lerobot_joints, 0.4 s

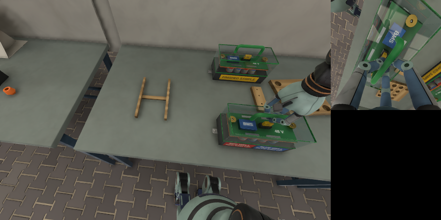R joints 22 -10 119 4 62 -24, 295 -121 1016, -2 -1 -100, 100 1 -2, 0, tips 0 -7 148, 6 3 146, -6 3 146. Torso joints 183. Base. Camera 45 218 1417, 50 6 -86, 12 -99 0
{"j1.pos": 22.5, "j2.pos": -10.0, "j3.pos": 119.2, "j4.pos": 3.6, "j5.pos": 61.7, "j6.pos": -24.5, "grip.pos": 0, "thumb_x.pos": 0.0, "thumb_y.pos": -7.2, "thumb_z.pos": 147.6, "index_x.pos": 6.0, "index_y.pos": 3.1, "index_z.pos": 145.7, "middle_x.pos": -5.6, "middle_y.pos": 3.1, "middle_z.pos": 146.3, "t1.pos": 183.5, "forward.pos": 0.0, "left.pos": 0.0, "turn_left.pos": 0.0}

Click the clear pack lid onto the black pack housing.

{"j1.pos": 22.5, "j2.pos": -10.2, "j3.pos": 118.6, "j4.pos": 3.6, "j5.pos": 62.5, "j6.pos": -24.4, "grip.pos": 50, "thumb_x.pos": 0.0, "thumb_y.pos": -43.2, "thumb_z.pos": 146.5, "index_x.pos": 37.2, "index_y.pos": 21.6, "index_z.pos": 146.7, "middle_x.pos": -38.4, "middle_y.pos": 22.1, "middle_z.pos": 146.5, "t1.pos": 183.6, "forward.pos": 0.0, "left.pos": 0.0, "turn_left.pos": 0.0}
